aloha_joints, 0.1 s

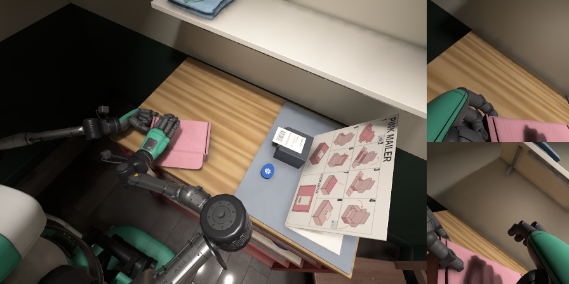R joints 111 25 -115 122 15 -84 113, 527 16 948, 59 6 -81, 81 5 59, 96, tips 15 -37 105, 21 130 107, 4 130 108, -12 130 104, -31 124 84. L joints 48 58 -55 114 25 -27 125, 576 92 918, 31 -88 -35, -92 -38 13, 46, tips 24 -6 125, 15 -90 126, 7 -44 74, -10 -40 66, -21 -39 59. Torso joints 211. Base. Camera 233 -308 1640, 46 19 -87, 48 -88 6
[0.831, 1.011, -0.957, 1.998, 0.437, -0.473, 2.177, 0.48, 0.024, -0.006, 0.125, 0.015, -0.090, 0.126, 0.007, -0.044, 0.074, -0.010, -0.040, 0.066, -0.021, -0.039, 0.059, 1.944, 0.435, -2.011, 2.135, 0.253, -1.464, 1.975, 1.00, 0.015, -0.037, 0.105, 0.021, 0.130, 0.107, 0.004, 0.130, 0.108, -0.012, 0.130, 0.104, -0.031, 0.124, 0.084, 0.211, 0.000, 0.000, 0.000]

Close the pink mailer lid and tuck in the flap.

[0.831, 1.008, -0.966, 1.991, 0.423, -0.470, 2.180, 0.54, 0.008, 0.000, 0.124, 0.015, -0.090, 0.125, 0.007, -0.044, 0.074, -0.010, -0.040, 0.066, -0.021, -0.039, 0.059, 1.902, 0.402, -2.045, 2.074, 0.180, -1.456, 2.004, 1.00, 0.015, -0.036, 0.106, 0.021, 0.130, 0.107, 0.004, 0.130, 0.108, -0.012, 0.130, 0.104, -0.031, 0.124, 0.084, 0.211, 0.000, 0.000, 0.000]
